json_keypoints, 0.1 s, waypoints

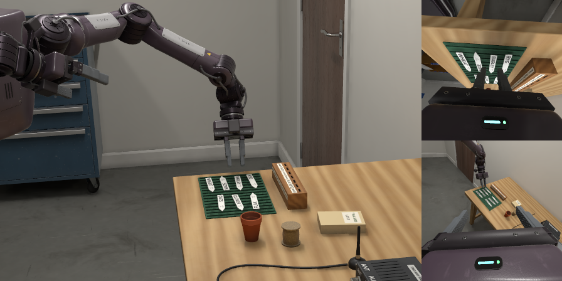R 314 105 395, 18 86 -48, 93 1 37, 110. L 355 617 54, 36 -45 -82, 78 62 0, 25. Camera 1374 -916 771, -55 77 -33, 82 57 -4
{"right": {"points": [293.2, 2.5, 453.1, 254.0, 104.6, 371.4, 375.0, 106.3, 419.0]}, "left": {"points": [311.7, 670.9, 152.3, 372.4, 631.5, 53.9, 336.7, 603.3, 53.7]}}

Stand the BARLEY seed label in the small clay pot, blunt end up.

{"right": {"points": [293.0, 2.5, 452.8, 253.9, 104.6, 371.2, 374.8, 106.3, 418.9]}, "left": {"points": [315.4, 673.7, 132.5, 376.0, 634.2, 34.0, 340.4, 606.0, 33.9]}}
